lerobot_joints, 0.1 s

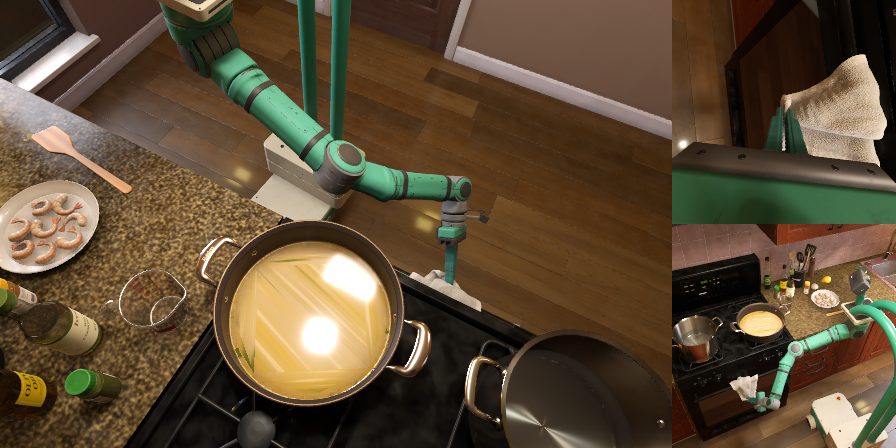R joints -78 75 -113 58 -141 85 65, 53 786 768, 66 43 -62, 74 -19 65, 5. Camera 613 707 1900, -41 -24 -88, -54 84 2
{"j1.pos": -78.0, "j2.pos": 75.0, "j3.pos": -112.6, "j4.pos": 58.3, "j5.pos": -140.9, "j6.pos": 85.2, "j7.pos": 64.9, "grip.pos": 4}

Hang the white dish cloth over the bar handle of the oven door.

{"j1.pos": -77.8, "j2.pos": 75.0, "j3.pos": -112.8, "j4.pos": 58.8, "j5.pos": -141.1, "j6.pos": 85.0, "j7.pos": 64.9, "grip.pos": 35}
